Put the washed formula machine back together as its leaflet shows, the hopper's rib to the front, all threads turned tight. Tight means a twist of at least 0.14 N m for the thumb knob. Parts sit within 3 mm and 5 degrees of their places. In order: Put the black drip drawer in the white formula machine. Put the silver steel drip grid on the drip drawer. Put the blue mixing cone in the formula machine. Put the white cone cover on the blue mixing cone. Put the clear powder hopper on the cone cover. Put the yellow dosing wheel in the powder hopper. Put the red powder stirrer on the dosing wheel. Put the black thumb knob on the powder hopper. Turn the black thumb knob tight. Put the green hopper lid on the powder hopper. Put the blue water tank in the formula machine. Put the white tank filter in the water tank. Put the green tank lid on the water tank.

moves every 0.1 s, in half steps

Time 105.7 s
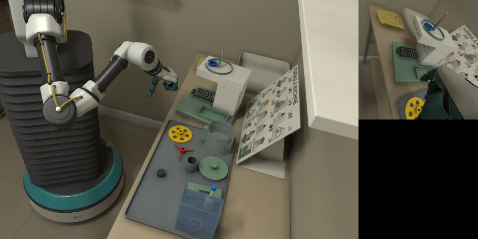C541 R503667482498600505588499547071t515488623i515605624m506544574r490540566l478539560e424650421

hold
hold
hold
hold
hold
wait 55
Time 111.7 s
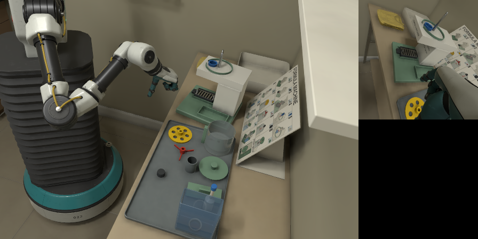C541 R503667482498600505588499547071t515488623i515605624m506544574r490540566l478539560e424650421

hold
hold
hold
hold
hold
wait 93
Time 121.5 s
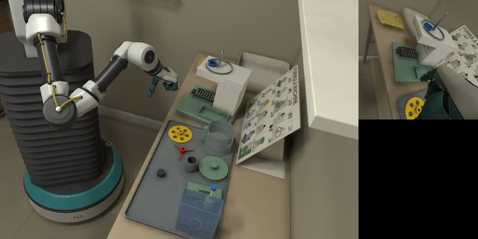C541 R503667482498600505588499547071t515488623i515605624m506544574r490540566l478539560e424650421

hold
hold
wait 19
R493496516t500514501i499484501
R484496531501500502500
R474502549508500505500t500513501i500486501
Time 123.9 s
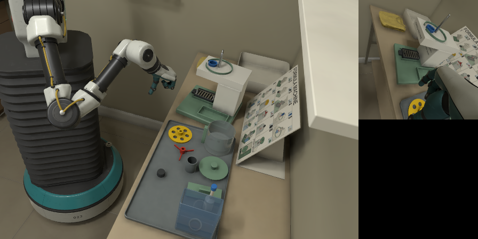C541 R500667486497600506588500547053t515499624i515590625m506544574r490540566l478539560e425656427

R469512560515500509500i500495500
R466522563523500514500i500494500
R464530560528500518500t500502498i500496500
R464538556531500519500t500504499i500499500
R464544548532500518500t500504500i500494500m500500499r500500499l500500499
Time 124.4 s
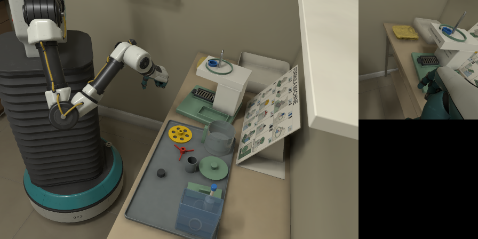C541 R491675501484594529588501547042t515507624i515584625m506544574r490540566l478539560e419668440

R464550544533500519500t500503500i500498500m499500500r500501500
R465554538533500519500t500504500i500496500
R466560533532500518500t500512499i501490499m500500498r500500498l501501498
R464566529532502518500t500501500i500499500m501500500r500499500l501500500
R462572526532500518500t500499500i500504500
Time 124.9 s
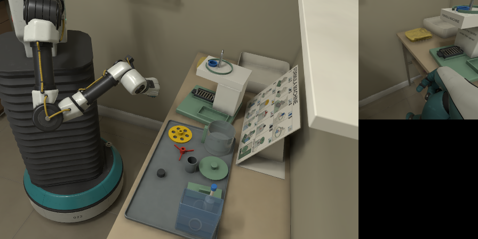C541 R481690511469578555588502547031t515514624i515577625m506544573r490540565l479539559e405670439

R463576523531500519500m500500501r500500501
R463582521531500519500
R462584519531500519500
R462588519531498519500
R462590519531498519500
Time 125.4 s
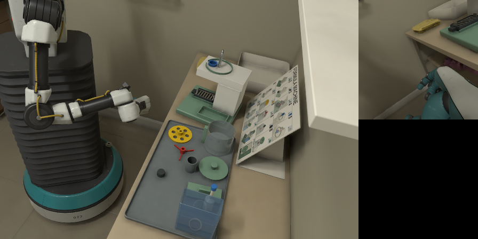C541 R471712517457553573587503549036t515512624i515582625m506544574r490540566l479539559e395674444

R464588518528500518500
R467580516524500516500
R473568514516500511500
R479556511509500506500
R484542508
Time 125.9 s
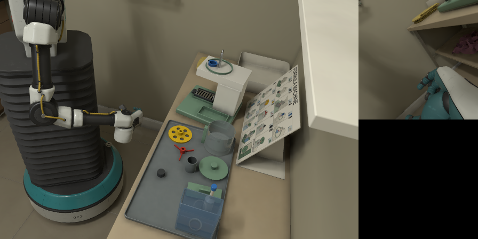C541 R463731521452535580587504550036t515512624i515582625m506544574r490540566l479539559e395678454

R492528505501500502500
R496514505
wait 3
R500498500
hold
hold
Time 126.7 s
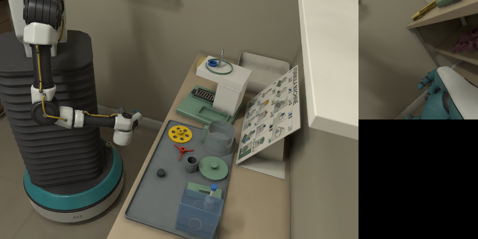C541 R462734521452534581587505550036t515512624i515582625m506544574r490540566l479539559e396679456

R498502501
R498510501e503510498
R498518501e502522496
R500528500e502532496
R501534502e501536494
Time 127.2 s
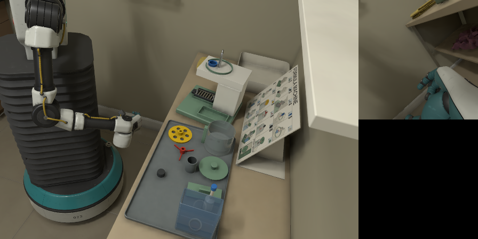C541 R462738521452534580586505550036t515512624i515582625m506544574r490540566l479539559e396683456

R501540502e503542498
R498546501e504544500
R498550501e507542500
R498546501e504542500
R498538501e502542496
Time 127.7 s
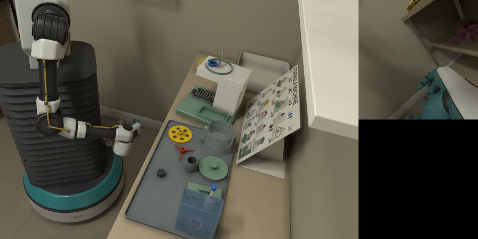C541 R462751521452534581587505550036t515512624i515582625m506544574r490540566l479539559e397694456

R500538500498500501500e501542494
R498540501e502542496
R498540501e504542495
R498538501e503540493
R500540500500500500500e504542495
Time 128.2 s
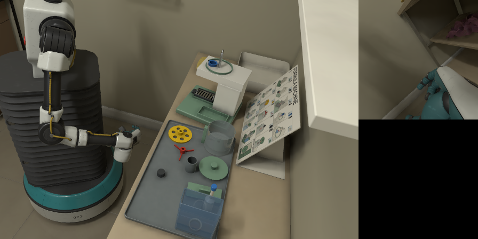C541 R462762521451534580586506550036t515512624i515582625m506544574r490540566l479539559e397705455

R500540500e504542495
R498538501e503542493
R498540501e501542494
R498540501e503542493
R498538501e503542493
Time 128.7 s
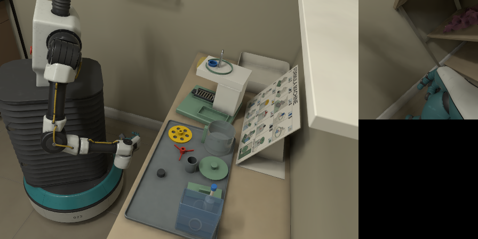C541 R461774521451534580586506550036t515512624i515582625m506544574r490540566l479539559e398716454

R498538501e502542492
R498540501e503544493
R498544501e506544494
R500540500500500500500e505542492
R500536500e504540491
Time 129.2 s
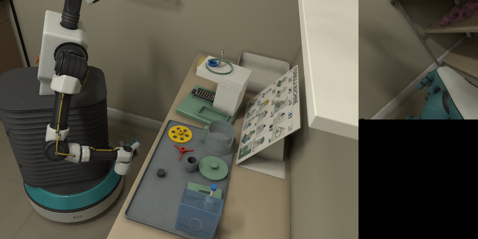C541 R461785521451534580586506550036t515512624i515582625m506544574r490540566l479539559e398727452

R498538501e504540491
R498540501e505542492
R498540501e504542491
R498536501e504542488
R498538501e504542488
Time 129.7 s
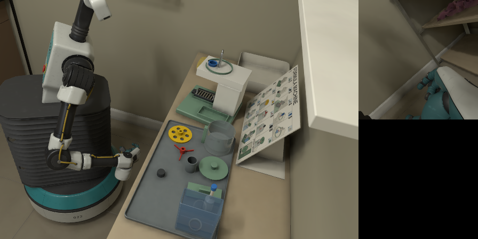C541 R461796521451534580586506550036t515512624i515582625m506544574r490540566l479539559e399738450

R499538503e505542490
R501538502e507542489
R500538500e508540486
R500540500e508540486
R501534502e508538486
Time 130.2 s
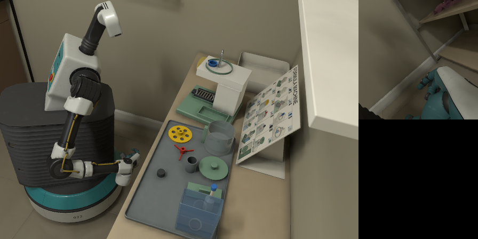C541 R462807521451534580586506550036t515512624i515582625m506544574r490540566l479539559e400749447

R501526502e507534481
R501518502501500497500e507526481
R501512502e506518487
hold
R498498501
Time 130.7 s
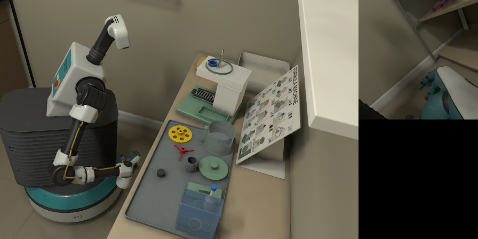C541 R463812521451535580586505550036t515512624i515582625m506544574r490540566l479539559e402754443

hold
hold
hold
hold
hold
R501490502e502496503
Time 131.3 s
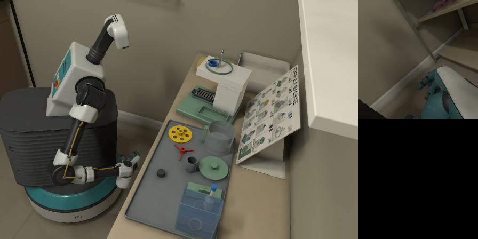C541 R462811521451535580586505550036t515512624i515582625m506544574r490540566l479539559e402754443

R503474501501500497500e499484506
R503456501e496468509
R501446502e495458510
R499442503500500500500e494456509
R498450501e494460509
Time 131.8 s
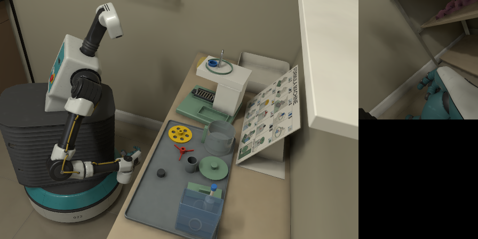C541 R463800522452535581586503550036t515512624i515582625m506544574r490540566l479539559e400746444

R499456498e495462510
R497458499e496462512
R497458499e494462513
R496460500e495462515
R496466500498500501500e496462517
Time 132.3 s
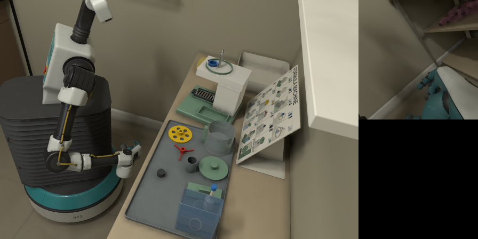C541 R463789521452535581587503550036t515512624i515582625m506544574r490540566l479539559e399735447

R494476499e498466520
R494492499499500503500
hold
hold
hold
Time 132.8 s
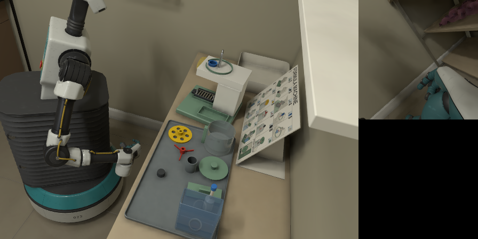C541 R462787521452534581587505550036t515512624i515582625m506544574r490540566l479539559e398731450

R498494501
R497496502t500502500i500499500
R495500508504504502500t500507500i500494500
R495506515508508505500t500503500i500497500
R494512520511514507500t500508499i500493499m500500499r500500499
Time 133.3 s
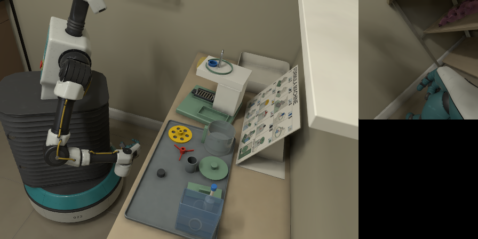C541 R462788523453531583588505548030t515516624i515578625m506544574r490540566l479539559e397732452

R494518525515518509500t500499500i500501500m500500501r499500500
R493524526515520512500i500501500
R491528524516520514500m500500501r500500501
R491536520515522517500
R491544515512522519500
